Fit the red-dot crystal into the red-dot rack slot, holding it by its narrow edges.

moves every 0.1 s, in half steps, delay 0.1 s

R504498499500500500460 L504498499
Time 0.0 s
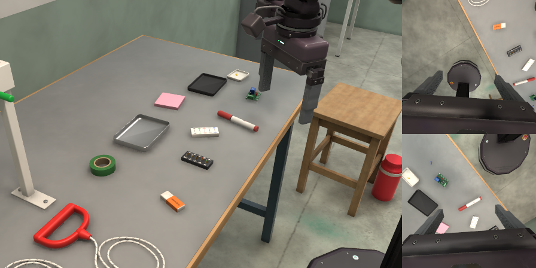C534 R550607516500600500544500410110e604519564 L539590407500600500456500590110e617497390

R497502490494490502460e501494497
R486508477483476507460e508498499
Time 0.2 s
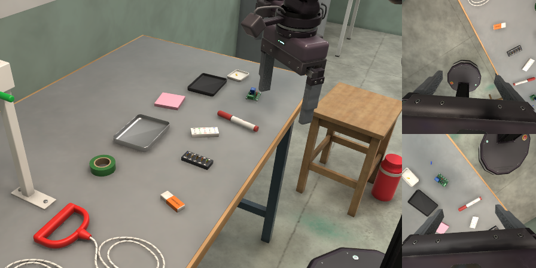C534 R550607516500600499545499411110e604519564 L539590407500600500456500590110e617497390

R476514459471464516460
R465518444457458522460
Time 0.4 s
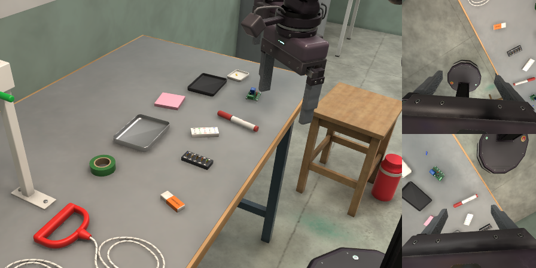C534 R548609513497600491555494417084e606518564 L539589407500600500456500590110e618497390

R458522436452454528460
R455524433455452536465
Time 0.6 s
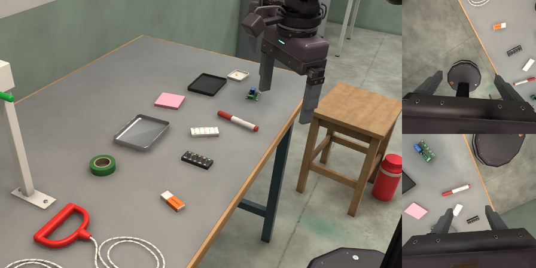C534 R543611506492596473569486429060e609521566 L539589407500600500456500590110e617497390

R455528433467452536500
R456530434485450532500
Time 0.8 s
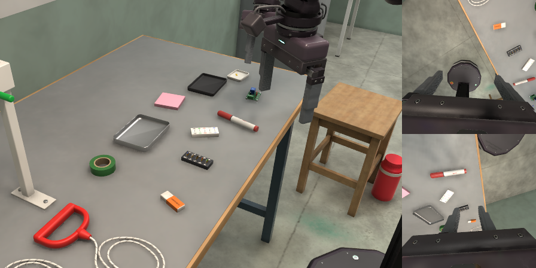C534 R538614499486589456582486445033e609525567 L539589407500600500456500590110e617497390

R457532438500448532500
R459534440506448532500
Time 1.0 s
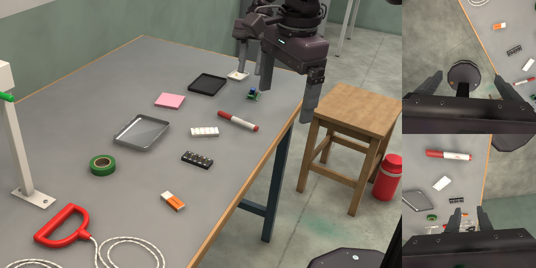C534 R533618492485586450593494463033e603529568 L539589407500600500456500590110e617497390

R463536443510448530500
R463538445516448529500
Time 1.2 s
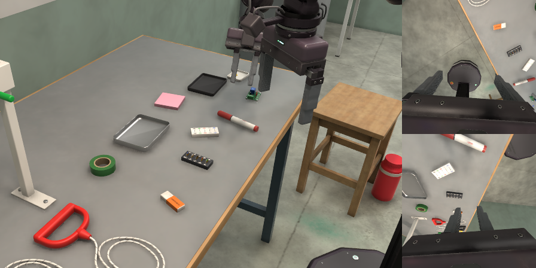C534 R529622485485585450598506482033e595535568 L539590407500600500456500590110e617497390

R462540447523446524500
R461542450528446521500
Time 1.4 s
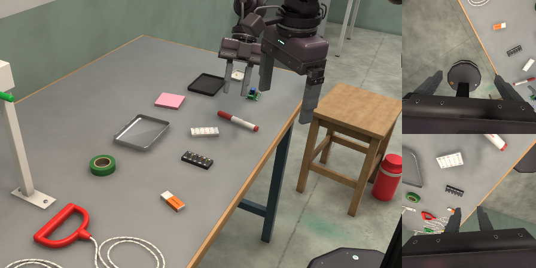C534 R524626479486587452599517503033e586544567 L539589407500600500456500590110e618497390

R464544453532446515500e404638424
R468546454537446509500e400598400
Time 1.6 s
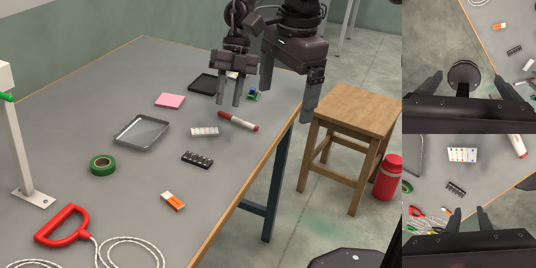C534 R519633473490592461593522530033e571567557 L539590407500600500456500590110e618497390

R470546453538446507500e401550389
R471544457537448503500e411504394
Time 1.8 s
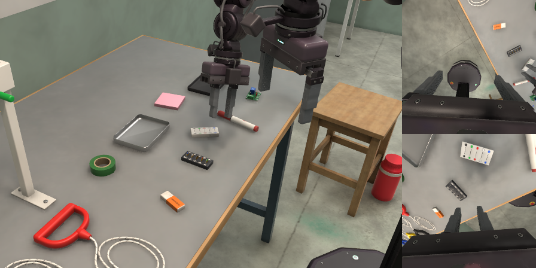C534 R516637469494595470586520547033e566572551 L538589407500600500456500590110e618497390

R473544462534452500500e420476396
R473542469529456499500e436472401
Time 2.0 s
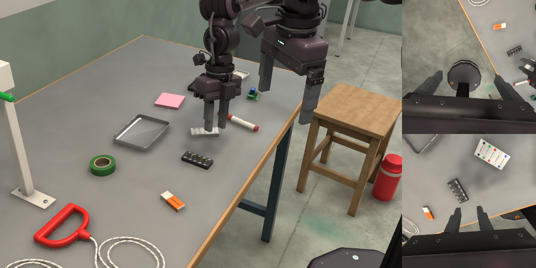C534 R513642464499598482575513565033e556573540 L539590406500600500456500590110e618497390

R477538476523458499500e452476410
R484530482516460499500e470476432
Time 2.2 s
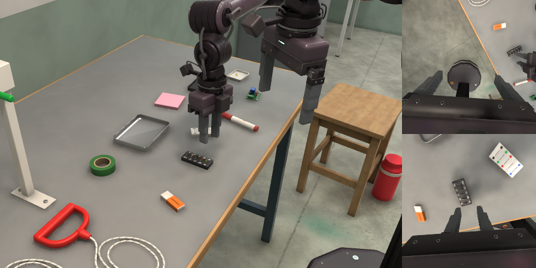C534 R510647460502600492563505578033e549570529 L539589406500600500456500590110e618497390

R490518489508470499500e481482454
R496506495503486501500e491490478
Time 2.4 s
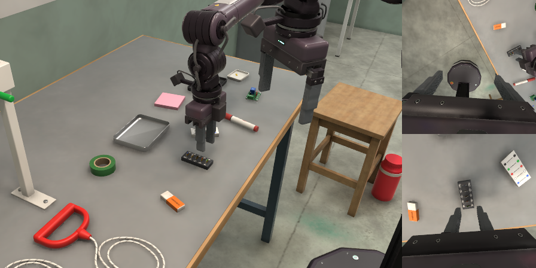C534 R507651458503600498549500587033e545566520 L539589407500600500456500590110e618497390

hold
hold
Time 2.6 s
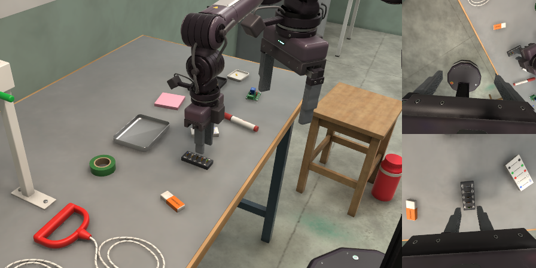C534 R507651458503600498548500588033e545566519 L539590407500600500456500590110e618497390

hold
hold
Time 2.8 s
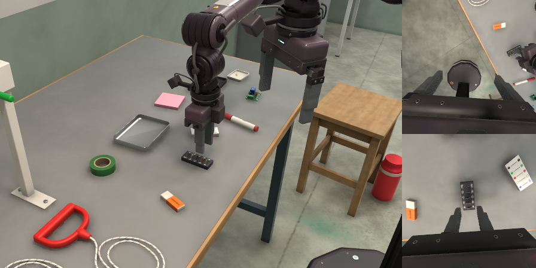C534 R507651459503600498548500588033e545565519 L539589407500600500456500590110e618497390

hold
R506496498
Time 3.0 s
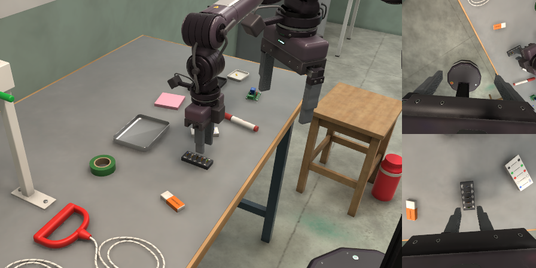C534 R507651459503600498548500588033e545565519 L539589407500600500456500590110e618497390

hold
hold
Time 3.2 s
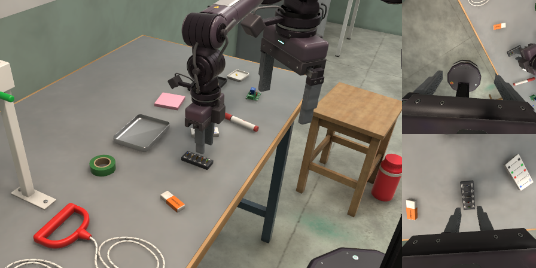C534 R508651458503600498548500588033e545565520 L539589407500600500456500590110e618497390

R504498499
hold
R504500499
R500512500e497498490
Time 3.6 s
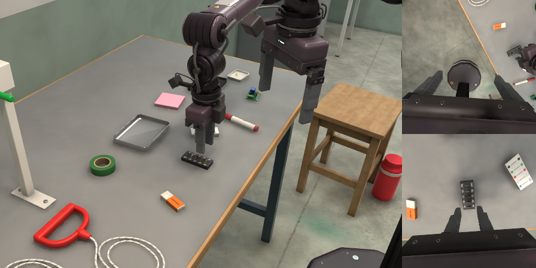C534 R508651458503600498548500588033e545565519 L539589407500600500456500590110e618497390

R498524501502500499488e494496481
R498530501e493496479
